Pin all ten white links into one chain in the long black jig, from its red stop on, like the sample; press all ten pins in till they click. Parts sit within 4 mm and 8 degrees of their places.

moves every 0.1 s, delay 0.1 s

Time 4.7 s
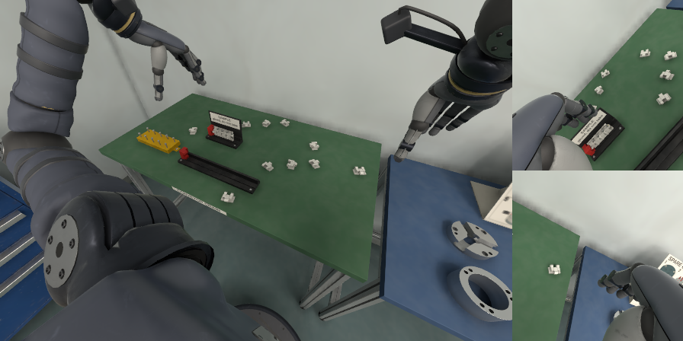C547 R573553320500600500568500574096t515488623i521606624m504606625r487607622l472604602e608521242 L457548365500600500432500426096t515512623i521394624m504394625r487393622l472396602e396560320 E543547

hold
Rm500498500
Ri498500500m500481499r500489501l500498501
Ri496500500m500456485r500458494l502476507
Ri495500500m502445462r502436467l506446496
Rm502458456r503449447l507439468
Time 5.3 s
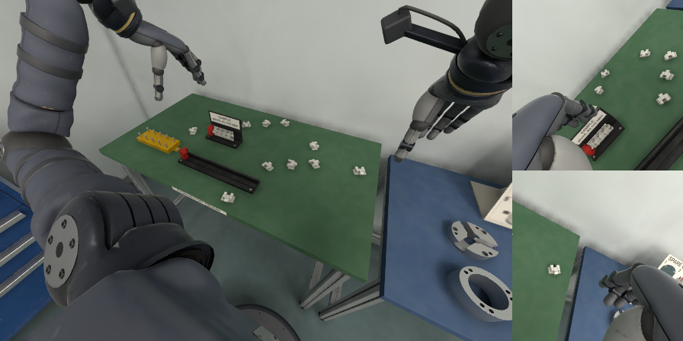C547 R572553320500600500568500574086t515488623i518605624m504573618r487578620l473590608e608521242 L457548365500600500432500426096t515512623i521394624m504394625r487393622l472396602e396560320 E543547

Ri498500500m502482468r502476456l505460455
Rl501489465
Rm500499494l500501483
Rm500500496r500500498l500501494
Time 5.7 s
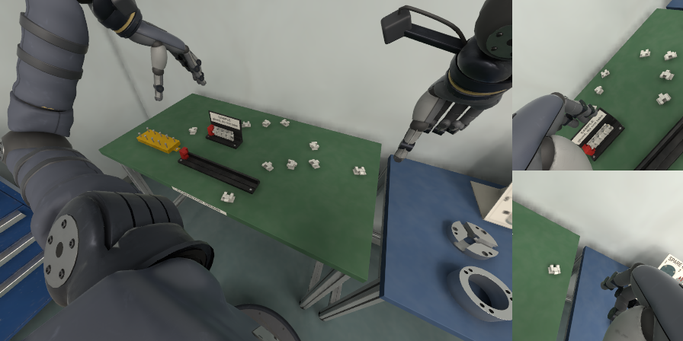C547 R572553320500600500568500574072t515488623i516605624m506544578r490539570l478539564e608521242 L457548365500600500432500426096t515512623i521394624m504394625r487393622l472396602e396560320 E543547

Rr500501496l501500497
Li501500500r500511501l500502501
Rr500500498 Li502500500m501500500r500542494l502524507
Rr500500499 Lm502500500r502564467l506554496
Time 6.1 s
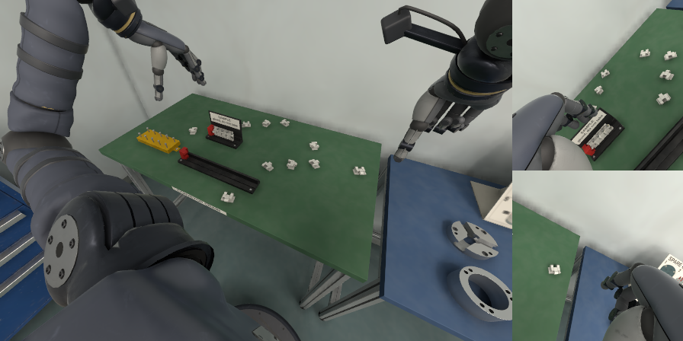C547 R572553320500600500568500574072t515488623i516605624m506544575r490540567l479539560e608521242 L457548365500600500432500426096t515512623i522395624m504394625r487400622l472398603e396560320 E543547

Li502500500r503552448l507561468
Lr502524456l504538454
Ll502512463
Lr500500495l500500483
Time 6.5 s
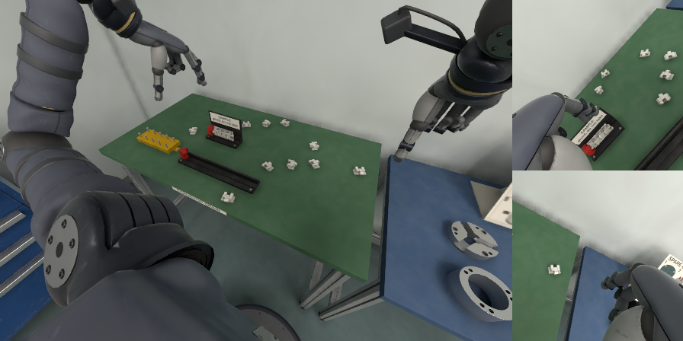C547 R572553320500600500568500574072t515488623i516605624m506544575r490540566l479539560e608521242 L457548365500600500432500426096t515512623i524395624m506394625r490461572l478462570e396560320 E543547

Lr500499495l501500494
R500498500 L500498500r500499496
R500492500e500492500 L500492500e500492500
R500484500e500484500 L500484500e500484499
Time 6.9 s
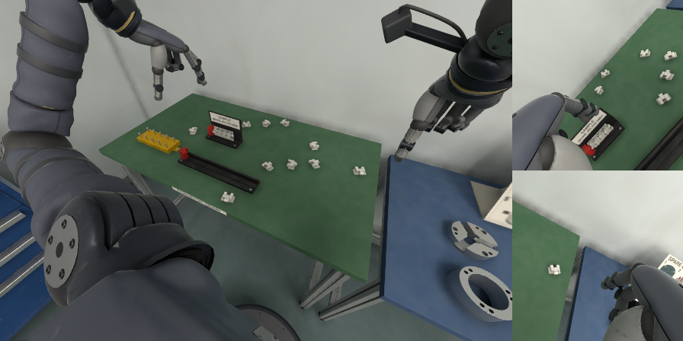C547 R572552320500600500568500574072t515488623i516605624m506544575r490540566l479539560e608521242 L457548365500600500432500426096t515512623i524395624m506394625r490460567l479461559e397560320 E543547

R500478499e500479500 L500478499e500479500
R500474499e499477500 L500474499e502477503
R500474500e499476500 L500474500e502477503
R500476500e500477500 L500476500e501477501
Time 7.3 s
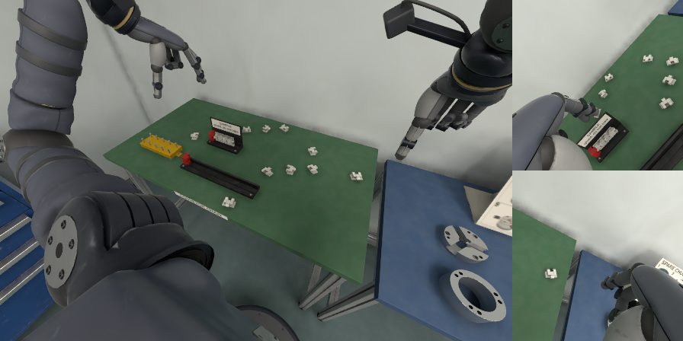C547 R572551320500600500568500574072t515488623i516605624m506544575r490540566l479539560e608522242 L457546365500600500432500426096t515512623i524395624m506394625r490460567l479461559e397560321 E543547

R500478500e500477500 L500477500e500477500
R500478500e500477500 L500477499e500477500
R501478499e500478500 L500478499e499478499
R501478499e500479500 L501479499e499478499
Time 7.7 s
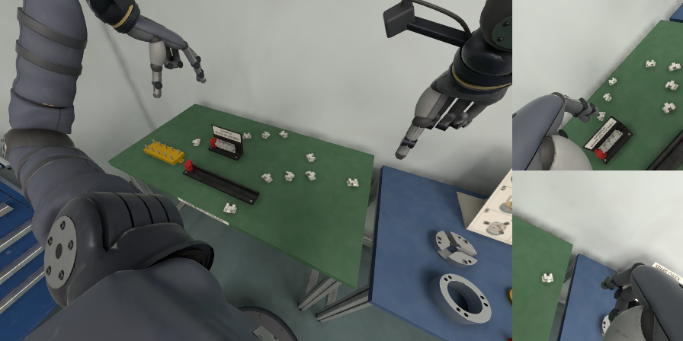C547 R572551320500600500568500574072t515488623i516605624m506544575r490540566l479539560e608521242 L457546365500600500432500426096t515512623i524395624m506394625r490460567l479461559e397560321 E543547

R500479500e500479500 L501480500e500479500
R500482500e501480500 L500482500e499481499
R500488500e502484500 L500487500e498484496
R500495500 L500494500
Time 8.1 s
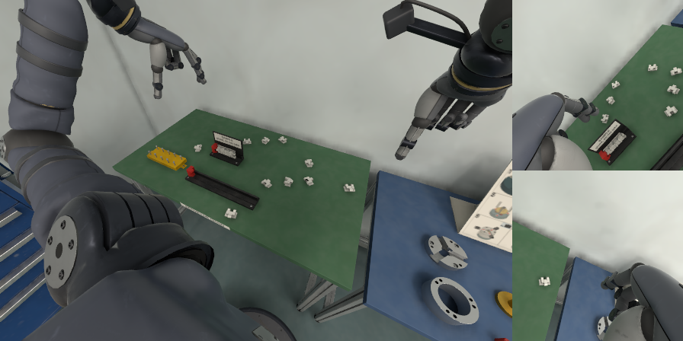C547 R573552320500600500568500574072t515488623i516605624m506544575r490540566l479539560e608521242 L457547365500600500432500426096t515512623i524395624m506394625r490460567l479461559e397560321 E543547

hold
R500500500
hold
hold
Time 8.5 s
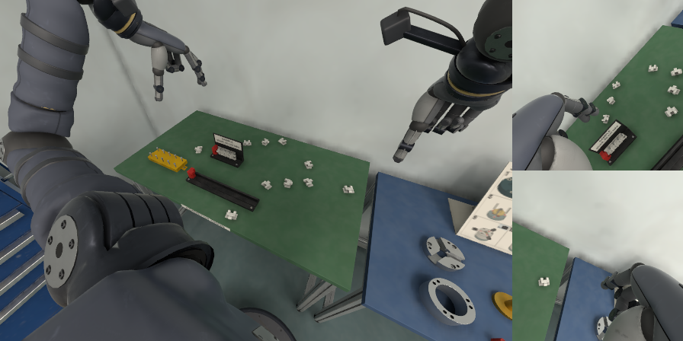C547 R572553320500600500568500574072t515488623i516605624m506544575r490540566l479539560e608521242 L457548365500600500432500426096t515512623i524395624m506394625r490460567l479461559e396560320 E543547

R500499499
B500500503
B500500510
B500500518
B500500525
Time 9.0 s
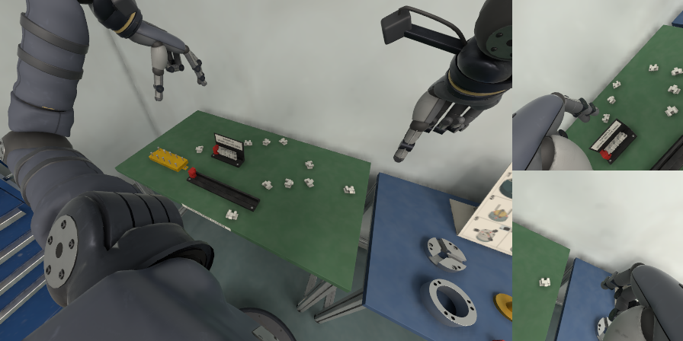C547 R572553320500600500568500574072t515488623i516605624m506544575r490540566l479539560e608521242 L457548365500600500432500426096t515512623i524395624m506394625r490460567l479461559e396560320 E543547

L498500500 B500500531
B500500538
R499500500 B500500544
L499500499 B500500550
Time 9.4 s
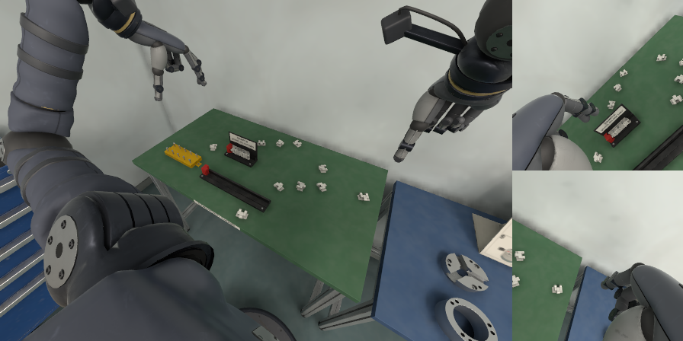C547 R573553320500600500568500574072t515488623i516605624m506544575r490540566l479539560e608521242 L456548365500600500432500426096t515512623i524395624m506394625r490460567l479461559e396560320 E543547

B500500555
R499499500 B500500560
R499499500 B500500565
B500500570
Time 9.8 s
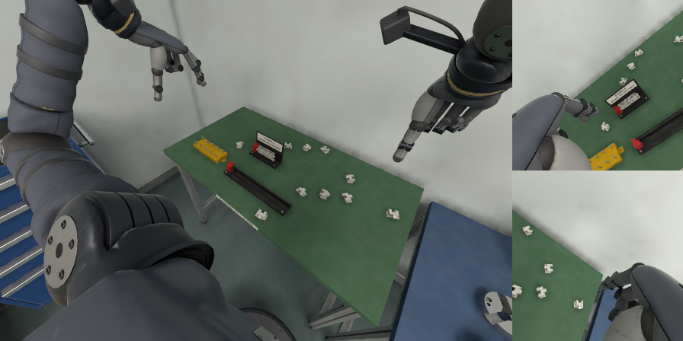C547 R572553320500600500568500574072t515488623i516605624m506544575r490540566l479539560e608521242 L456548365500600500432500426096t515512623i524395624m506394625r490460567l479461559e396560320 E543547

L499499499 B500500574
R499500500 B500500577
B500500580
B500500582
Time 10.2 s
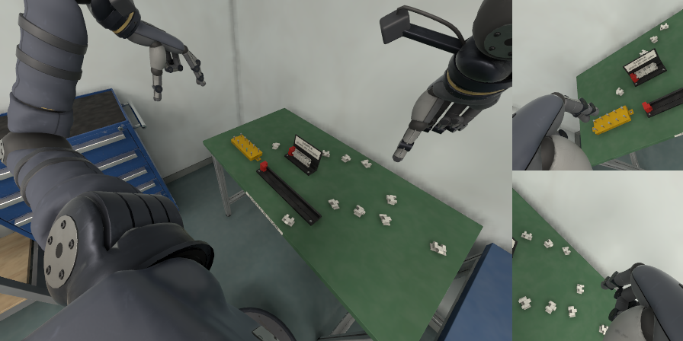C547 R572553321500600500568500574072t515488623i516605624m506544575r490540566l479539560e608521242 L456548365500600500432500426096t515512623i524395624m506394625r490460567l479461559e396560320 E543547

B500500584
B500500585
B500500586
B500500586
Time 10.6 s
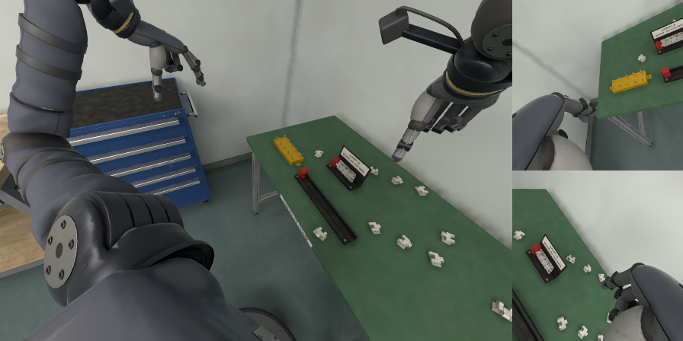C547 R572553321500600500568500574072t515488623i516605624m506544575r490540566l479539560e608521243 L456548365500600500432500426096t515512623i524395624m506394625r490460567l479461559e396560320 E543547

B500500585
B500500583
B500500582
B500500579
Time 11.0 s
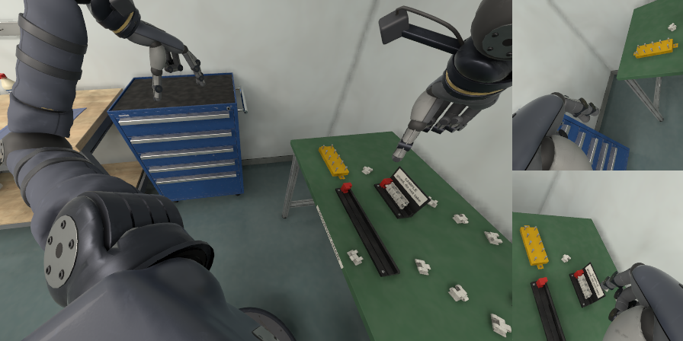C547 R572553321500600500568500574072t515488623i516605624m506544575r490540566l479539560e608521242 L456548365500600500432500426096t515512623i524395624m506394625r490460567l479461559e396560320 E543547

B500500576
B500500572
B500500569
B500500564
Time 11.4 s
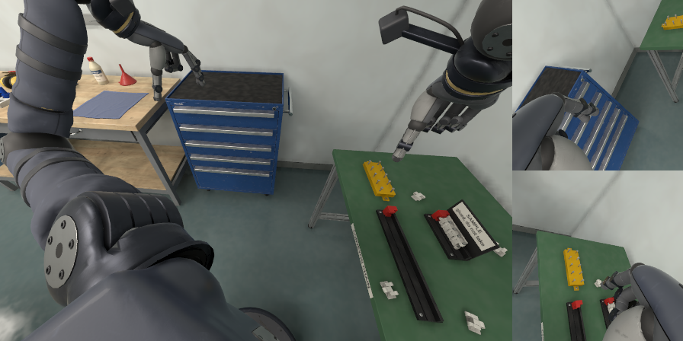C547 R572553321500600500568500574072t515488623i516605624m506544575r490540566l479539560e608521243 L456548365500600500432500426096t515512623i524395624m506394625r490460567l479461559e396560320 E543547

L501500500 B500500559
B500500553
R501500499 B500500547
B500500541
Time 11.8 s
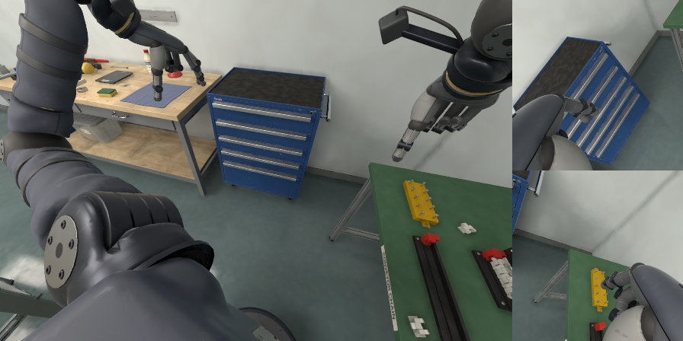C547 R572553321500600500568500574072t515488623i516605624m506544575r490540566l479539560e608521243 L456548365500600500432500426096t515512623i524395624m506394625r490460567l479461559e397560320 E543547

B500500535
R501500499 B500500528
L501499500 B500500521
L502499500 B500500515
